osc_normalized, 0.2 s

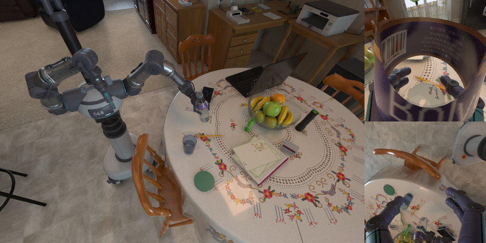R 263 77 298, 25 14 -96, -94 -18 -27, 54, tips 0 -34 97, 8 31 97, -8 31 97. L 315 486 132, 93 23 -27, 15 -95 -26, 38, tips 0 25 94, 8 -23 95, -8 -26 97. Camera 790 138 764, -56 26 -78, 40 92 2

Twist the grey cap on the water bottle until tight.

[-0.006, 0.045, 0.038, 0.017, -0.091, 0.195, -0.22, 0.000, -0.048, 0.004, 0.000, 0.037, 0.003, 0.000, 0.037, 0.003, -0.011, -0.198, 0.027, 0.068, 0.037, -0.219, 0.44, 0.000, 0.000, 0.000, 0.000, 0.000, 0.000, 0.000, 0.000, 0.000]
